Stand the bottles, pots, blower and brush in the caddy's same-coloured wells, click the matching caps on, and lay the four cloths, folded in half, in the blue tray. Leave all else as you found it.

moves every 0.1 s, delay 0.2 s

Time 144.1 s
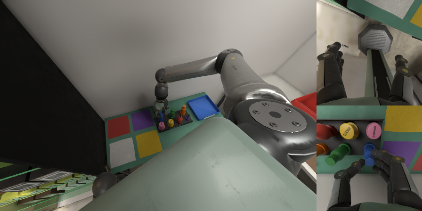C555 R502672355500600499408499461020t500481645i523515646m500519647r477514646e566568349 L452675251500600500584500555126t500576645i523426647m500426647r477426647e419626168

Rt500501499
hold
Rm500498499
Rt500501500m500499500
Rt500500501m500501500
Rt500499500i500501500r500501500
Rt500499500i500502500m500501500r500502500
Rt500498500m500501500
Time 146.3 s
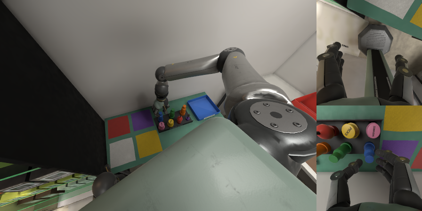C555 R502668355499600500408499461032t500474645i523523646m500524646r477523646e567566349 L451675251500600500584500555126t500576645i523426647m500426647r477426647e419626168

hold
Rt500501500i500499500m500499500r500499500
Rt500504500i500496500m500496500r500496500
hold
Rt500504500i500496500m500496500r500496500
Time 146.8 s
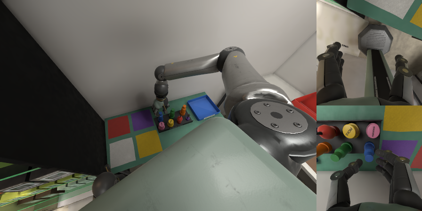C555 R502667355500600500408500461031t500475645i523523646m500523646r477523646e567566350 L452675251500600500584500555126t500576645i523426647m500426647r477426647e419626168

Rt500504500i500496500m500496500r500496500
Rt500504500i500496500m500496500r500496500
Rt500504500i500496500m500496500r500496500
Rt500504500i500496500m500496500r500496500
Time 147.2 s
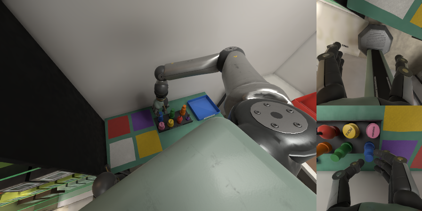C555 R502667355500600500408500461022t500479645i523518646m500519646r477518646e567566350 L452675251500600500584500555126t500576645i523426647m500426647r477426647e419626168

Rt500504500i500496500m500496500r500496500
Rt500504500i500496500m500496500r500496500
Rt500504500i500495500m500496500r500496500
Rt500504500i500495500m500496500r500496500
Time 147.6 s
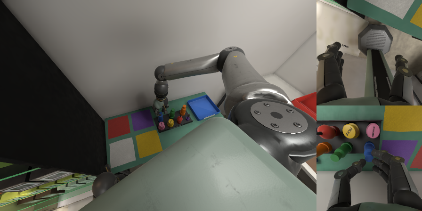C555 R502667355500600500408500461013t500483644i523514646m500514646r477513646e567566350 L452675251500600500584500555126t500576645i523426647m500426647r477426647e419626168

Rt500504500i500495500m500496500r500495500
Rt500504500i500495500m500496500r500495500
Rt500504500i500495500m500496500r500495500
Rt500504500m500496500r500496500
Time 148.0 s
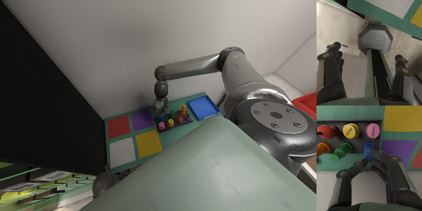C555 R502667355500600500408500461006t500487644i523509647m500510646r477510646e567566350 L452675251500600500584500555126t500576645i523426647m500426647r477426647e419626168

Rt500504500m500496500
Rt500504500
Rt500503499i500498499m500498499r500498499
Rt500512494i500493497m500493497r500493497
Rt500507497i500496499m500495498r500496499
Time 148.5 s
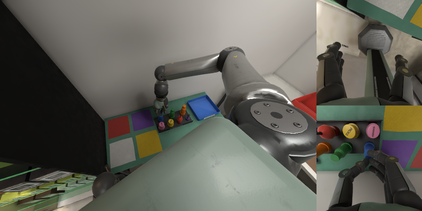C555 R502667355500600500408500461000t500492645i523504646m500507647r477504647e567566350 L452675251500600500584500555126t500576645i523426647m500426647r477426647e419626168

Rt500502499i500499500m500497499r500499500
R499502500i500502501r500502501
R498503500
R498504500
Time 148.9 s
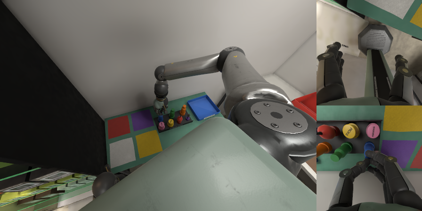C555 R502667355500600500408500461000t500493644i523501645m500507647r477501645e567566350 L452675251500600500584500555126t500576645i523426647m500426647r477426647e419626168

R499504501
R500504500
R500504500
R500505500t500507497i500498499m500495498r500498499
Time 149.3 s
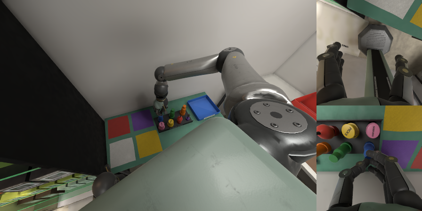C555 R502668355500600500408500461000t500493644i523502646m500507647r477502646e567566350 L452675251500600500584500555126t500576645i523426647m500426647r477426647e419626168

R500507500t500517490i500492496m500489495r500492496
R500508500t500527483i500487493m500483492r500487493
R501509500t500526483
R502510500
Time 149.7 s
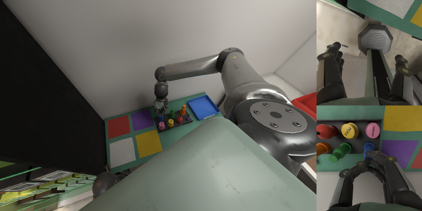C555 R502668355500600500408500461000t500495643i523498644m500507646r477498644e567567350 L452675251500600500584500555126t500576645i523426647m500426647r477426647e419626168

R502510500t500521486
Ri500499500r500499500
hold
hold
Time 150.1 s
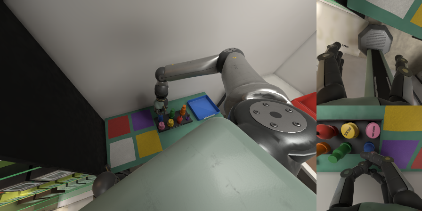C554 R502669356499600500408499461000t500499641i523489639m500509646r477489639e567567350 L452675251500600500584500555126t500576645i523426647m500426647r477426647e419626169

R501506500t500517489i500502501m500482494r500502501
R500502500t500511493i500505503m500485496r500505503
R499499500t500505496i500508504m500489497r500508504
R499497499t500501498i500508504m500491498r500508504
R499498499t500495500i500512504m500497499r500512504
Rt500484502i500519504m500509500r500519504
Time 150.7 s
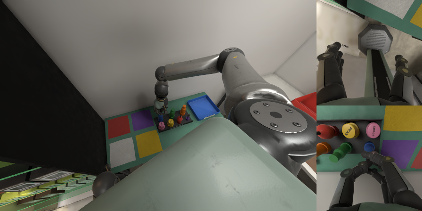C555 R502668355500600500408500461000t500498641i523493642m500510647r477493642e567566350 L452675251500600500584500555126t500576645i523426647m500426647r477426647e419626168

Rt500477502i500520502m500514500r500520502
Rt500479502i500521501m500517500r500521501
Ri500515501r500515501
Rt500493501m500506500r500509501
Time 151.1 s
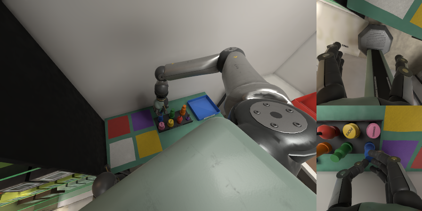C555 R502667355500600500408500461011t500486643i523510646m500515647r477510646e567566350 L452675251500600500584500555126t500576645i523426647m500426647r477426647e419626168

Rt500498500m500502500
hold
hold
R499504500m500499500
